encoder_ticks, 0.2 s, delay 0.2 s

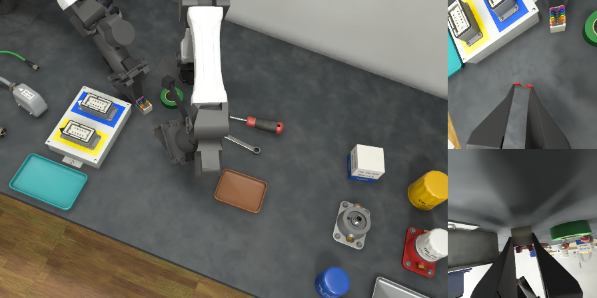R joints 76 29 102 1 97 6, 205 203 23, 30 68 -67, -92 40 -1, 26. L joints -27 16 100 79 61 16, 316 325 105, 1 -54 -84, -72 58 -38, 21. Camera 770 551 998, -46 -7 -88, -35 93 11
2909,2380,3211,2059,3151,2115,26,1745,2230,3191,2948,2742,2225,21

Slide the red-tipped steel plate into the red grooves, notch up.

2909,2380,3211,2059,3151,2115,16,1791,2227,3389,2975,2740,2403,17
